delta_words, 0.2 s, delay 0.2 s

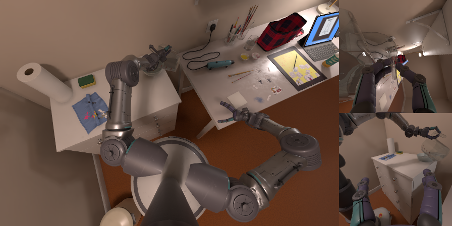R 247 589 233, -96 7 26, 27 2 96, 83, tips 0 -50 96, 8 49 97, -8 49 97. L 1 535 579, 61 20 77, 40 -91 -9, 4, tips 0 5 96, 8 -10 95, -8 -9 96. Camera 1572, 0 93 36, 100 0 0

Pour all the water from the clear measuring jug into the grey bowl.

R right 0 L left 10 up 6 away 3 tipnear 2 tipright 6 close 4t500479487i500527481m500517490
